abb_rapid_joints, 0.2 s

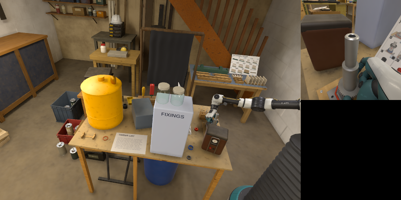R joints 34 47 37 90 -87 -50, 428 -495 75, -15 55 -82, 94 34 6, 30, tips 17 16 107, 17 77 108, 7 45 62, -10 43 56, -22 42 51. Torso joints 408. Base. Camera 1184 426 1038, -17 -80 -57, -98 17 5
MoveAbsJ [34.3,47.4,36.7,89.6,-86.9,-50.5], vmax, fine, tool0;
g_MoveTo 29.8;
Set_thumb [17.4,16.3,107.2];
Set_index [16.9,77.2,107.5];
Set_middle [6.7,45.1,62.5];
Set_ring [-10.3,42.9,55.7];
Set_little [-21.8,41.5,50.8];
Set_torso [408.3];
Set_base [0.0,0.0,0.0];

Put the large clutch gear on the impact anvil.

MoveAbsJ [35.4,47.8,36.3,89.1,-87.7,-50.2], vmax, fine, tool0;
g_MoveTo 37.2;
Set_thumb [15.4,10.3,113.2];
Set_index [15.9,83.2,114.5];
Set_middle [6.7,44.1,65.4];
Set_ring [-10.3,41.9,57.6];
Set_little [-21.8,40.5,51.8];
Set_base [-0.2,-0.1,0.0];
